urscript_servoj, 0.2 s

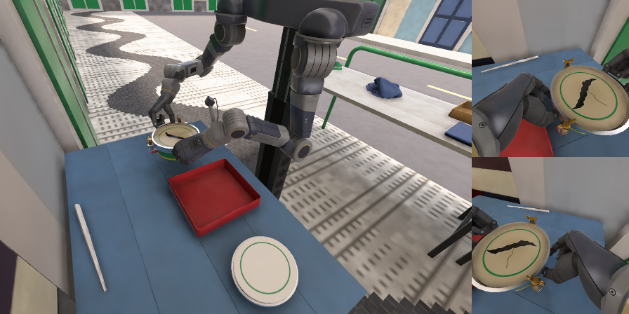R joints 84 48 -106 117 47 -48 47, 430 -119 111, -1 57 -82, 100 1 0, 16, tips 13 25 124, 15 68 125, 6 44 72, -10 41 65, -22 40 59. L joints 61 5 -68 114 31 -73 20, 435 49 109, -5 -58 -81, -100 7 0, 16, tips 13 -25 124, 15 -68 125, 6 -44 73, -10 -40 65, -21 -39 58. Torso joints 650. Base. Camera 653 599 577, -49 -60 -64, -81 59 7
servoj([1.4608, 0.8331, -1.8460, 2.0392, 0.8227, -0.8394, 0.8232]) # right
rq_move(212) # right
set_thumb([0.013, 0.025, 0.124]) # right
set_index([0.015, 0.068, 0.125]) # right
set_middle([0.006, 0.044, 0.072]) # right
set_ring([-0.010, 0.041, 0.065]) # right
set_little([-0.022, 0.040, 0.059]) # right
servoj([1.0623, 0.0838, -1.1861, 1.9926, 0.5335, -1.2756, 0.3416]) # left
rq_move(212) # left
set_thumb([0.013, -0.025, 0.124]) # left
set_index([0.015, -0.068, 0.125]) # left
set_middle([0.006, -0.044, 0.073]) # left
set_ring([-0.010, -0.040, 0.065]) # left
set_little([-0.021, -0.039, 0.058]) # left
set_torso([0.650])
set_base([0.000, 0.000, 0.0000])

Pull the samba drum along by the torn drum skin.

servoj([1.4577, 0.8353, -1.8432, 2.0377, 0.8261, -0.8399, 0.8228]) # right
rq_move(214) # right
set_thumb([0.016, 0.025, 0.125]) # right
set_index([0.015, 0.068, 0.126]) # right
set_little([-0.021, 0.040, 0.059]) # right
servoj([1.0607, 0.0855, -1.1871, 1.9933, 0.5350, -1.2763, 0.3450]) # left
rq_move(214) # left
set_thumb([0.016, -0.026, 0.124]) # left
set_index([0.016, -0.068, 0.125]) # left
set_ring([-0.010, -0.041, 0.065]) # left
set_base([-0.006, -0.007, -0.0042])
